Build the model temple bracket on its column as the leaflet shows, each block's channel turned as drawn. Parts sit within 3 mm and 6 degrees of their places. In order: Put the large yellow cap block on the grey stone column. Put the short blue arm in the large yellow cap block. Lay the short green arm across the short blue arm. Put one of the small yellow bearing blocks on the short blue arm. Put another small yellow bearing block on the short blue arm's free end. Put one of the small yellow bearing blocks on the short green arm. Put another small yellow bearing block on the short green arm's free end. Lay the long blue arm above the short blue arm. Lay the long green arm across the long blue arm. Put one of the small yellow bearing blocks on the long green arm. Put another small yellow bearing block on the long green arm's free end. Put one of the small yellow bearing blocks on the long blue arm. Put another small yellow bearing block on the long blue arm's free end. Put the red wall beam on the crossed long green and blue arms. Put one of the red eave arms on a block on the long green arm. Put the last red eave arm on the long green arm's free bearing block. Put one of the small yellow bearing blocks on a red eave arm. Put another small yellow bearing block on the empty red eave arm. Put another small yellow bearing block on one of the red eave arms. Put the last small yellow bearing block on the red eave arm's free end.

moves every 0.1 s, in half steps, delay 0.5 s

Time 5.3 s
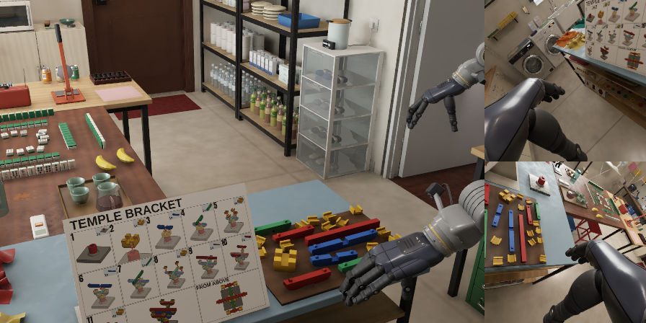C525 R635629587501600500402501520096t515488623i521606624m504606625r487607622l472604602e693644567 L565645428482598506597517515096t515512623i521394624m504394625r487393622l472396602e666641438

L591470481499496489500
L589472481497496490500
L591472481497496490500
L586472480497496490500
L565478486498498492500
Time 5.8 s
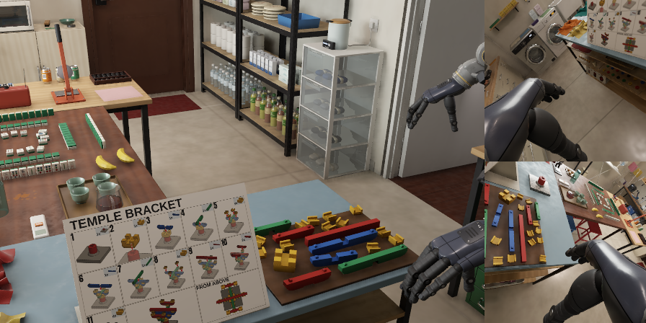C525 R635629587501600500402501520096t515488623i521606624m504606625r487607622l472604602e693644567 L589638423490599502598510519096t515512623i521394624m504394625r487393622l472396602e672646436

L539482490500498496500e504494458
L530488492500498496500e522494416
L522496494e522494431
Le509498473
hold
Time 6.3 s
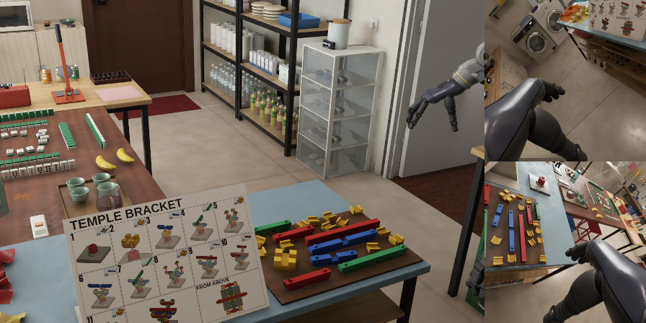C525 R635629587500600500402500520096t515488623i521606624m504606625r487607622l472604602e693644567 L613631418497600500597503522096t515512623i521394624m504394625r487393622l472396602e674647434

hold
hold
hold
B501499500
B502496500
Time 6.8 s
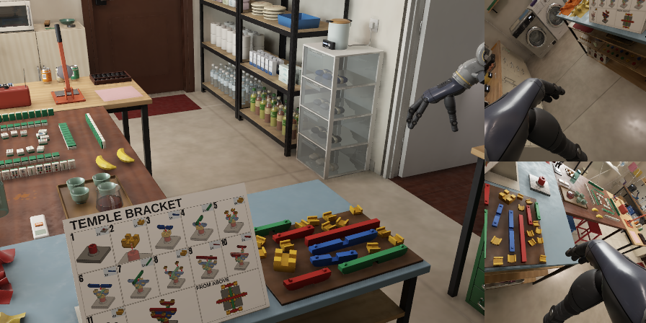C525 R635629587500600500402500520096t515488623i521606624m504606625r487607622l472604602e693644567 L618629417500600500597500523096t515512623i521394624m504394625r487393622l472396602e678646422

B505492501
B507487501
B510483501
B512478501
B515474502
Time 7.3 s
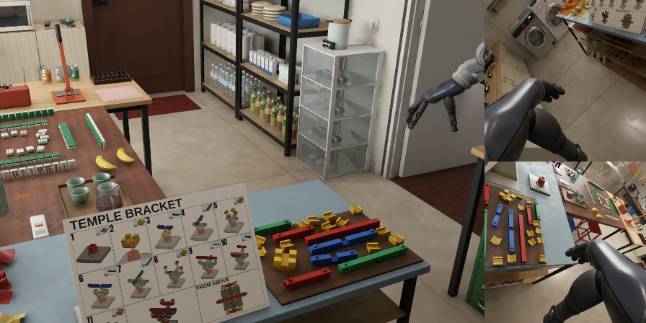C525 R635629587500600500402500520096t515488623i521606624m504606625r487607622l472604602e693644568 L618629417500600500597500523096t515512623i521394624m504394625r487393622l472396602e677646423

B517470502
B520467503
B522463503
B523460503
B525456503
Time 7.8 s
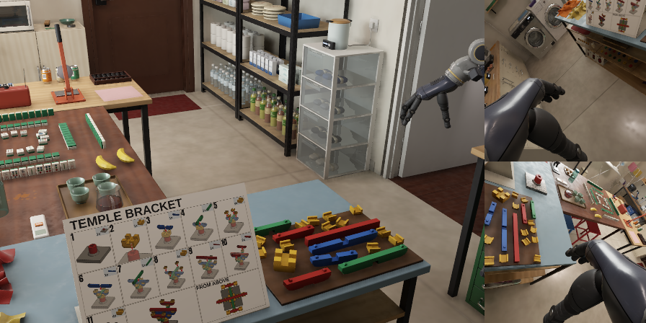C525 R631629597501600500402501519096t515488623i521606624m504606625r487607622l472604602e689644579 L615629426500600500597500524096t515512623i521394624m504394625r487393622l472396602e674646434

L504498503 B527453503
B529450503
B531448504
B532445504
B533443504
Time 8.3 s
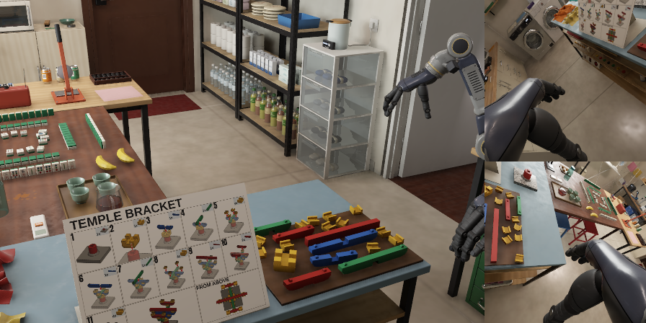C525 R622629617501600500402501518096t515488623i521606624m504606625r487607622l472604602e680644601 L608629447500600500597500525096t515512623i521394624m504394625r487393622l472396602e667646456

B534441504
B535440505
B536438505
B536437504
B537437504
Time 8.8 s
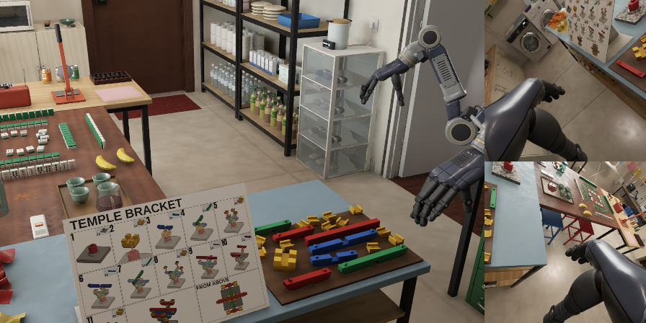C525 R610629647501600500401501517096t515488623i521606624m504606625r487607622l472604602e668644632 L598630476500600500597500526096t515512623i521394624m504394625r487393622l472396602e656646487

B537437505
B537436505
B537436505
B537437504
B536438504
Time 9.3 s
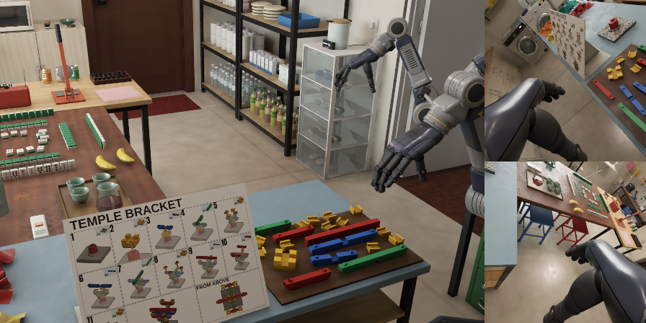C525 R593629685500600500401500515096t515488623i521606624m504606625r487607622l472604602e653644668 L584629515500600500596500528096t515512623i521394624m504394625r487393622l472396602e644646522

B535439504
B535440505
B534442504
B532444504
B531447504
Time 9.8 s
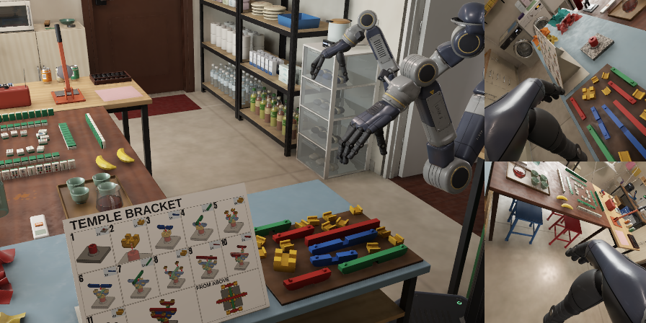C525 R578629718501600500401501514096t515488623i521606624m504606625r487607622l472604602e636644704 L572629547500600500596500529096t515512623i521394624m504394625r487393622l472396602e630646559

B530449504
B528452503
B526454503
B524458503
B522461503
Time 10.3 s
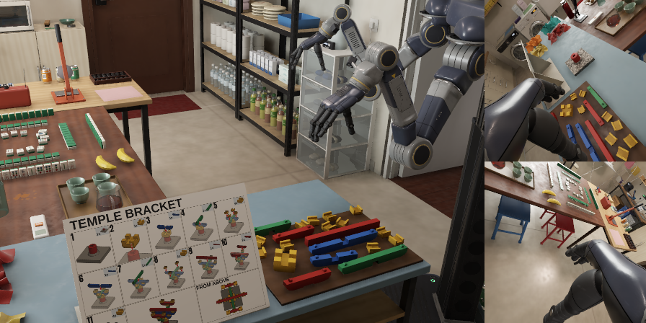C525 R562629750501600500401501512096t515488623i521606624m504606625r487607622l472604602e621644737 L559629579500600500595500531096t515512623i521394624m504394625r487393622l472396602e617646591

B521465503
B519469503
B516473502
B513477501
B511481501
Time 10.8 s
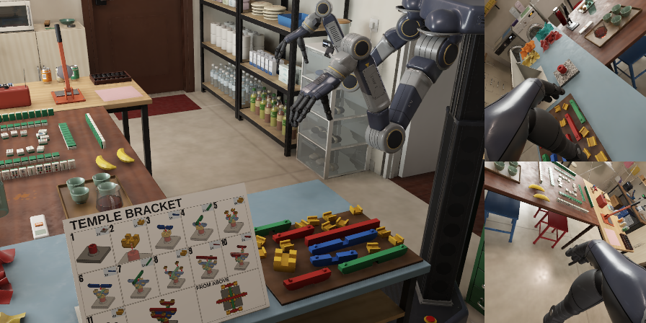C525 R550629776501600500401501511096t515488623i521606624m504606625r487607622l472604602e609644762 L549629605500600500595500532096t515512623i521394624m504394625r487393622l472396602e607646617

B508485501
B506489501
B504494501
B503497501
B506495503
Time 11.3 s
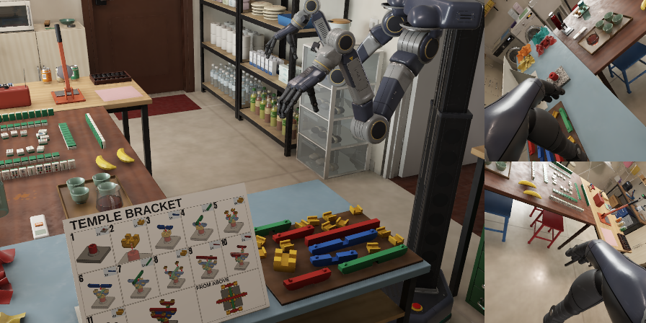C525 R542629791501600500400501510096t515488623i521606624m504606625r487607622l472604602e602644777 L542629620500600500594500533096t515512623i521394624m504394625r487393622l472396602e601646631

B515488509
B525480515
B534472519
B541467522
B546464526
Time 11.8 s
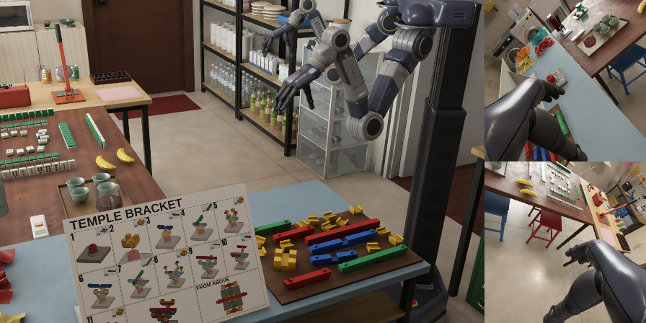C525 R539629794500600500400500509096t515488623i521606624m504606625r487607622l472604602e599644781 L541629623500600500594500533096t515512623i521394624m504394625r487393622l472396602e599646635

B549462528
B550461529
B549462528
B545464526
B540468523
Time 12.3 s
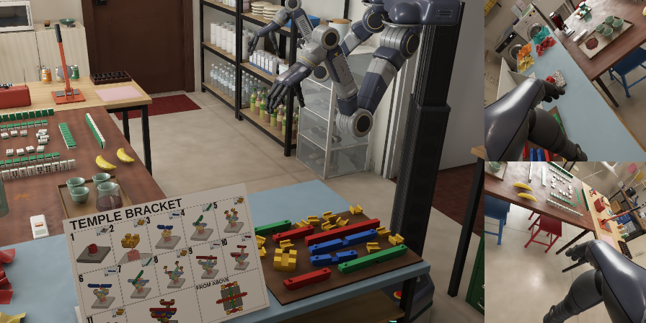C525 R518629802500600500400501503096t515488623i521606624m504606625r487607622l472604602e576644793 L531629631500600500592500539096t515512623i521394624m504394625r487393622l472396602e587646647

B534474519
B526480514
B516487509
hold
hold
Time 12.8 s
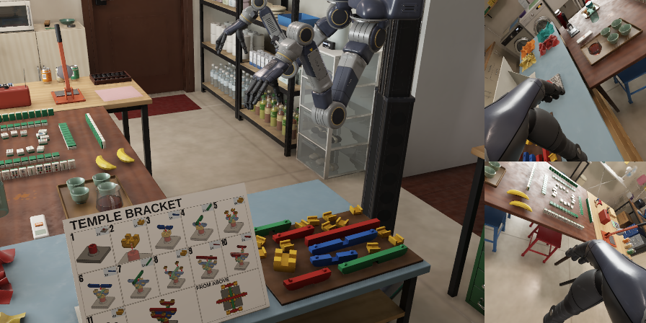C525 R484629808501600500400501492096t515488623i521606624m504606625r487607622l472604602e544644805 L515629640500600500587500549096t515512623i521394624m504394625r487393622l472396602e570646662

hold
hold
hold
hold
hold
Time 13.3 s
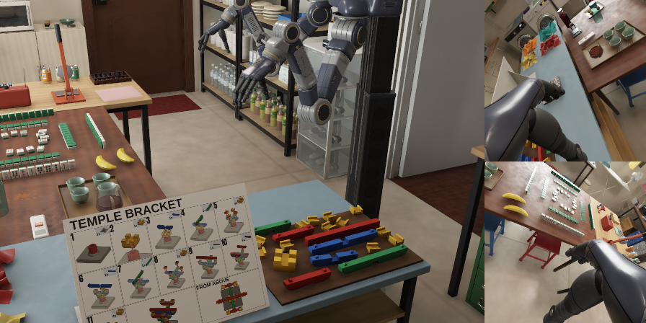C525 R472630810501600500401501488096t515488623i521606624m504606625r487607622l472604602e535644809 L509629643500600500585500552096t515512623i521394624m504394625r487393622l472396602e565646666

hold
hold
hold
hold
B503500502
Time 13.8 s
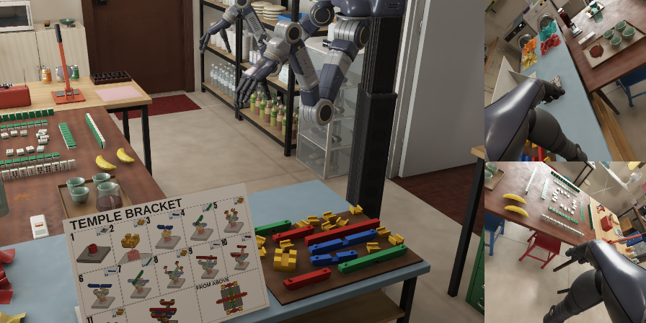C525 R472629810501600500401501489096t515488623i521606624m504606625r487607622l472604602e535644808 L509630643500600500585500552096t515512623i521394624m504394625r487393622l472396602e565646666

B508499506
B514499511
B519498515
B525498519
B530498524
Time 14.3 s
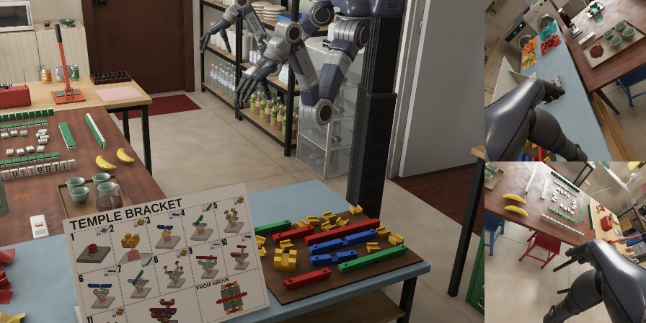C525 R473629810500600500401500488096t515488623i521606624m504606625r487607622l472604602e534644808 L509629642500600500585500552096t515512623i521394624m504394625r487393622l472396602e564646666

B535497528
B539497531
B543497534
B546497537
B549497539
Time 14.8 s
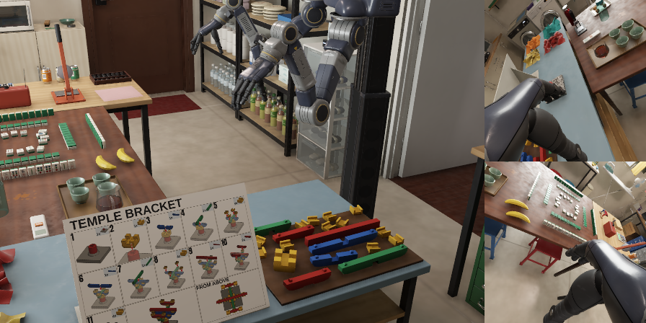C525 R457629800500600500402500482096t515488623i521606624m504606625r487607622l472604602e519644803 L505629636500600500582500558096t515512623i521394624m504394625r487393622l472396602e558646662

B552497541
B555497543
B557496545
B557496546
B557497546
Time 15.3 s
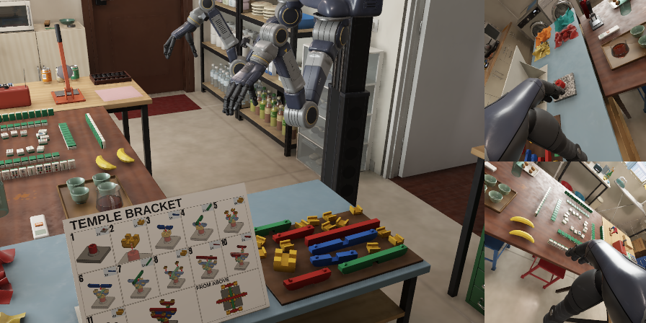C525 R432629780500600500404500470096t515488623i521606624m504606625r487607622l472604602e489644788 L498629623500600500574500567096t515512623i521394624m504394625r487393622l472396602e547646655

B558497545
B557497545
B555497544
B554497543
B552496541
